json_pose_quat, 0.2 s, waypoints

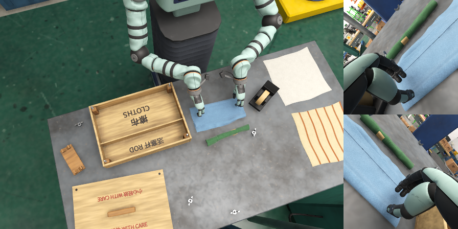R 492 -94 883, 5 1 -100, 100 -2 5, 27, tips 13 19 105, 18 59 105, 3 60 105. L 506 100 882, 5 0 -100, -100 5 -5, 27, tips 13 -20 104, 18 -59 105, 4 -59 105. Base. Camera 849 -361 2091, -29 10 -95, 31 95 1
{"right": {"position": [0.492, -0.094, 0.883], "rotation": [0.014, 0.714, 0.700, 0.018], "gripper": 0.027, "thumb": [0.013, 0.019, 0.105], "index": [0.018, 0.059, 0.105], "middle": [0.003, 0.060, 0.105]}, "left": {"position": [0.506, 0.100, 0.882], "rotation": [0.016, -0.688, 0.725, -0.016], "gripper": 0.027, "thumb": [0.013, -0.020, 0.104], "index": [0.018, -0.059, 0.105], "middle": [0.004, -0.059, 0.105]}, "base": [0.000, 0.000, 0.000]}

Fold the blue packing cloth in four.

{"right": {"position": [0.492, -0.094, 0.880], "thumb": [0.012, 0.019, 0.105], "middle": [0.004, 0.059, 0.105]}, "left": {"position": [0.505, 0.099, 0.880], "index": [0.018, -0.059, 0.106]}, "base": [0.000, 0.000, -0.001]}
